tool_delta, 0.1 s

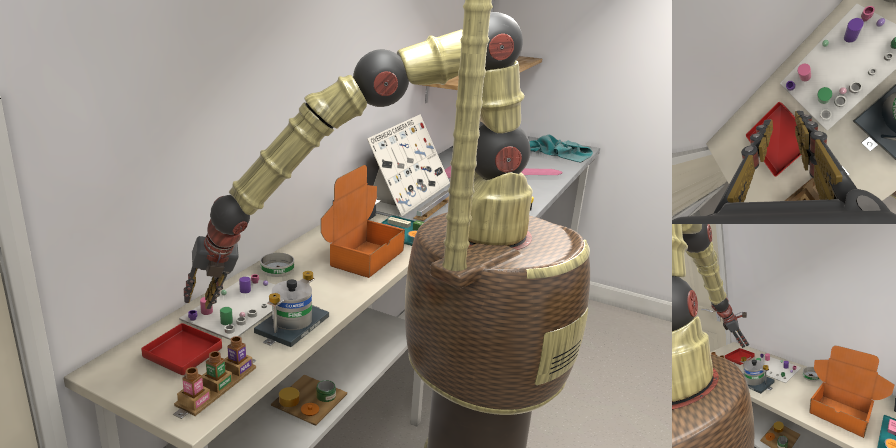R -311 779 1352, -35 88 32, 92 26 29, 37. Base. Camera 913, 1 40 92, 100 -1 0

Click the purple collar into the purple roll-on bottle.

R546498539488489526500 B500500500
